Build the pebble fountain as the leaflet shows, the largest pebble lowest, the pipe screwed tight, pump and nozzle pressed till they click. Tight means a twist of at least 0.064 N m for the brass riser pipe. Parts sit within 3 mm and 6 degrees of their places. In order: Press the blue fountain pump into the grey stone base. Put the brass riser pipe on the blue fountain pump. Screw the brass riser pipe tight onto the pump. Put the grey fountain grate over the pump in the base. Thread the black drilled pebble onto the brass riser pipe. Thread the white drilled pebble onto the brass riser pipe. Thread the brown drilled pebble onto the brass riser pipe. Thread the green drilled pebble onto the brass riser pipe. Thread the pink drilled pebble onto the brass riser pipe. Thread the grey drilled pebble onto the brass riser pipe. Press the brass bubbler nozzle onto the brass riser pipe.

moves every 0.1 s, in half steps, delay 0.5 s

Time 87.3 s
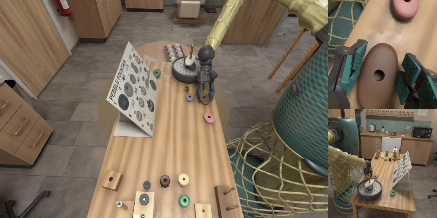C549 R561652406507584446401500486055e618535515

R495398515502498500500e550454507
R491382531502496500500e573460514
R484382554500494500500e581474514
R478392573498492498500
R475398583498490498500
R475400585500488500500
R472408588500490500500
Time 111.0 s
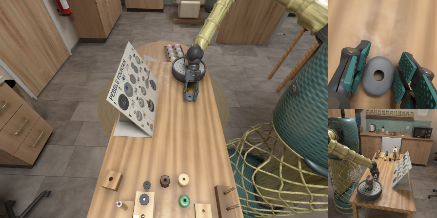C549 R539652407495584446400500509046e606530509

R500440502
R501408513500502500500
R502394527500504500500
R502396554500506500500
R503410577500510500500e605482528
R503418589500512500500
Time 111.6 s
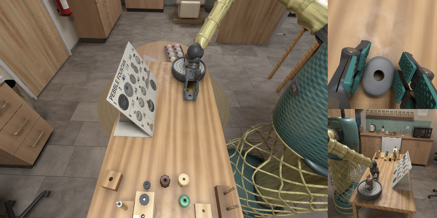C549 R539648408495584446400500510045e607529509

R504418591500512498500
R504420591500512498500
R502422593500512500500
R503428597500512500500
R504436599500512498500
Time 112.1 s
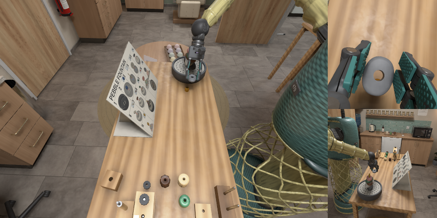C549 R540620423490584446402499517045e635520516

R502452599500512498500
R502470593500512498500
R502490574500510500500
R502502554502506500500
R502504529
